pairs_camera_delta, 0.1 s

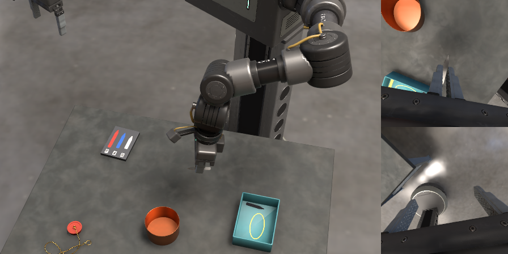R -417 -310 1680, 0 66 75, -74 -50 44, 110. L 24 100 1454, -13 66 74, 0 -75 67, 9. Camera 1275, 0 -67 -75

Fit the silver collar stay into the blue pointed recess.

R: position x=+0 y=+0 z=+0 rotation rx=+0.0 ry=+0.1 rz=+0.0 | L: position x=-44 y=-24 z=+19 rotation rx=-0.1 ry=+14.6 rz=+16.4 grip=-1
